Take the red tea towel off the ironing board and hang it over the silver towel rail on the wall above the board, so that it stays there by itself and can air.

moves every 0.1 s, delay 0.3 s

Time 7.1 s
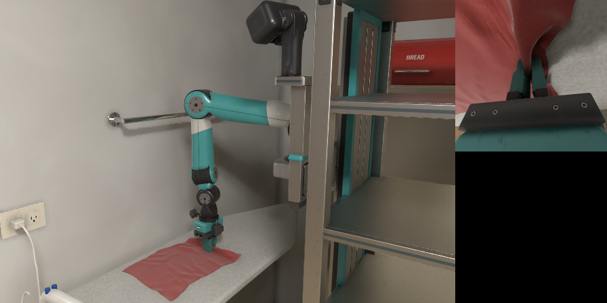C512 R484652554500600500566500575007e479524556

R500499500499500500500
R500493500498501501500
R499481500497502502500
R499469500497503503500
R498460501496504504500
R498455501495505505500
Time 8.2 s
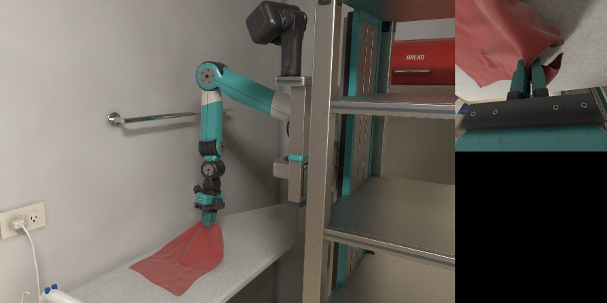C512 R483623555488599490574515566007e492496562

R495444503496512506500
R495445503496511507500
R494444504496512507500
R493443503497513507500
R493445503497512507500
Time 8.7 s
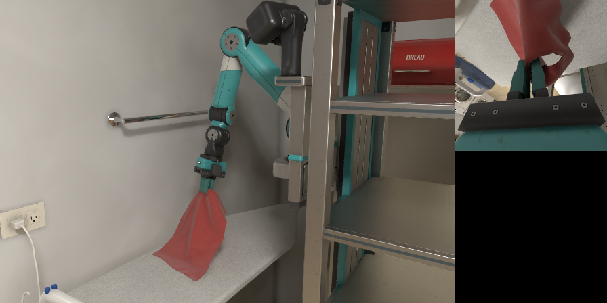C512 R480594557475596487583529548007e514471557

R493443504498512508500
R493444505498512508500
R493445504497512507500
R493444505497513507500
R493444504498513508500
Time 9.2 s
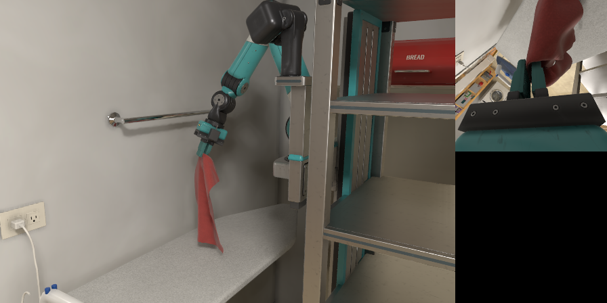C512 R477566558460591489587541528007e535458547

R493443504499512508500
R493444504499512508500
R492444504500512508500
R493444504501512508500
R493444505501513508500
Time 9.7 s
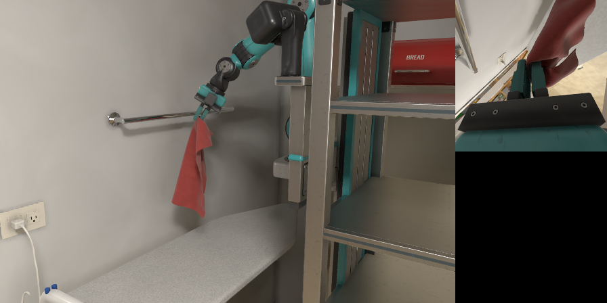C512 R473532561444583498583556504007e561452531

R493444504501513508500
R493443504501513508500
R493443504501513508500
R494443504502513508500
R494444504503512507500
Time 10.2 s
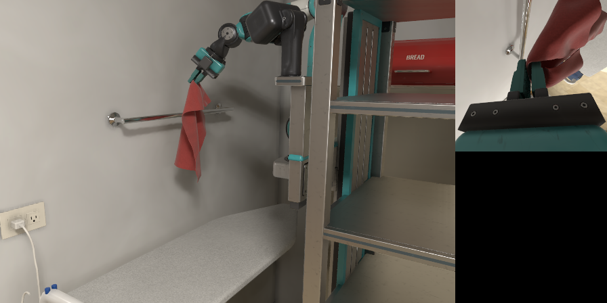C512 R470501563434574514573567486006e573453525

R495444503503512507500
R494442503503513507500
R495444503504513507500
R495451503504512506500
R497457502503510505500
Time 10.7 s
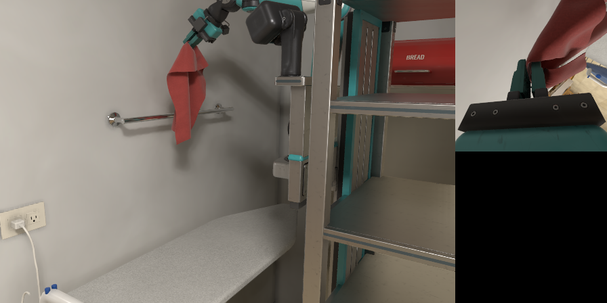C512 R467473565430565531559576474006e576453526

R497470501502507504500
R498481501501505502500
R499492501
R500498501501501500495
hold
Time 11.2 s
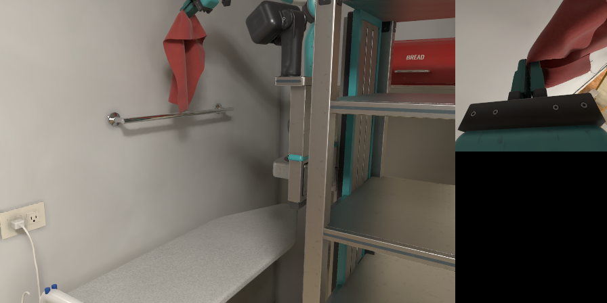C512 R465450566432557546546582468003e565452531

hold
hold
hold
hold
hold
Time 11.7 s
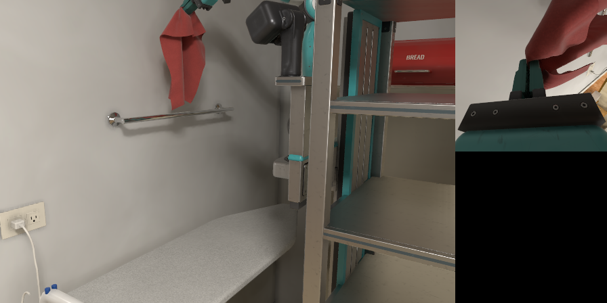C512 R465449566432556547546583468002e565452531

hold
hold
hold
hold
hold
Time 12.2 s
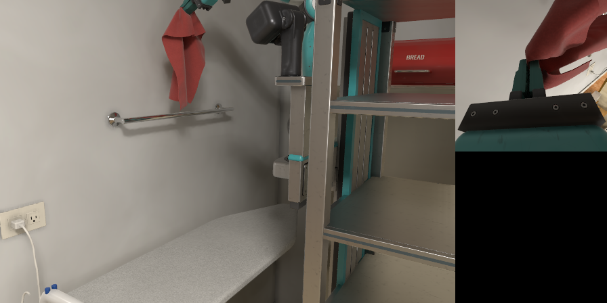C512 R465449566432556547546583468002e565452531

hold
hold
hold
hold
hold
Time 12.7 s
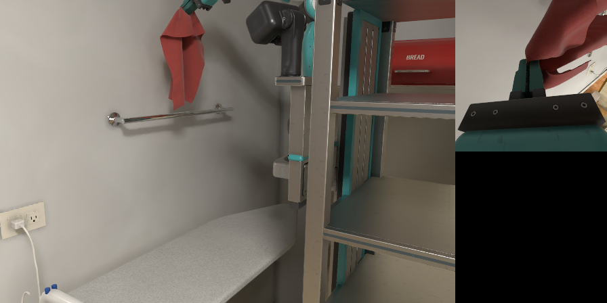C512 R465449566432556547546583468002e565452531

hold
hold
hold
hold
hold
